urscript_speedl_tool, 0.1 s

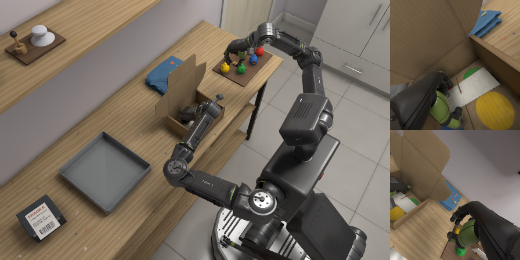R 200 996 1060, -1 100 0, -87 -1 49, 24, tips 15 27 124, 23 66 126, 6 66 125, -10 40 66, -22 39 59. L 16 1212 888, -1 100 1, 81 1 -59, 33, tips 16 -14 109, 16 -80 110, 6 -44 75, -10 -40 66, -21 -39 59. Base. Camera 2015, 2 82 57, 100 -3 0

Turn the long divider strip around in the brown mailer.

speedl(in_tool([0.000, 0.000, 0.000, 0.00, 0.00, 0.00]), a=5) # right
rq_move(191) # right
set_thumb([0.000, 0.000, 0.000]) # right
set_index([0.000, 0.000, 0.000]) # right
set_middle([0.000, 0.000, 0.000]) # right
set_ring([0.000, 0.000, 0.000]) # right
set_little([0.000, 0.000, 0.000]) # right
speedl(in_tool([0.000, 0.000, 0.019, 0.00, 0.00, 0.00]), a=5) # left
rq_move(166) # left
set_thumb([0.000, 0.000, 0.000]) # left
set_index([0.000, 0.000, 0.000]) # left
set_middle([0.000, 0.000, 0.000]) # left
set_ring([0.000, 0.000, 0.000]) # left
set_little([0.000, 0.000, 0.000]) # left
set_base([0.000, 0.000, 0.00])
